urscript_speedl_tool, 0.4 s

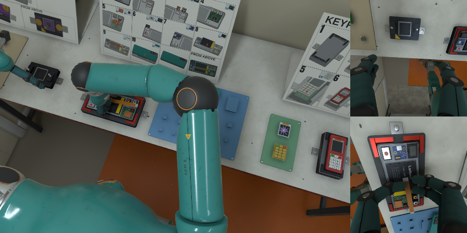R -216 907 376, 5 99 15, 32 -16 93, 12, tips 0 -15 129, 12 14 130, -12 14 131. L -472 804 399, 1 100 0, 96 -1 -29, 126, tips 0 75 145, 12 -74 147, -12 -74 147. Base. Camera 1794, -1 94 33, 100 1 0

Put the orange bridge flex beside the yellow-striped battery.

speedl(in_tool([-0.001, 0.000, 0.029, 0.00, 0.00, 0.00]), a=5) # right
rq_move(230) # right
set_thumb([0.000, 0.000, 0.003]) # right
set_index([0.000, 0.000, 0.000]) # right
set_middle([0.000, 0.000, 0.000]) # right
speedl(in_tool([0.000, 0.000, 0.000, 0.00, 0.00, 0.00]), a=5) # left
rq_move(0) # left
set_thumb([0.000, 0.000, 0.000]) # left
set_index([0.000, 0.000, 0.000]) # left
set_middle([0.000, 0.000, 0.000]) # left
set_base([0.000, 0.000, 0.000])
